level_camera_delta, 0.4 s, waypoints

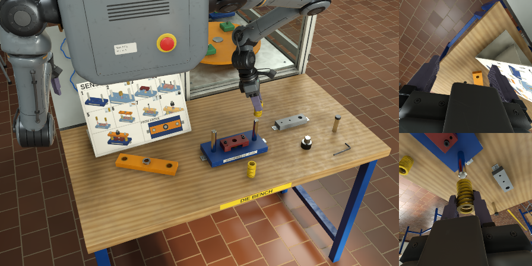R 227 937 1286, 34 94 -4, 14 -1 99, 31. L -554 850 1210, 0 100 0, 56 0 83, 94. Base. Camera 1144, 0 64 77, 100 0 0

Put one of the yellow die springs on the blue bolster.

R497571500501500500470 L501500500500500500500 B500500500
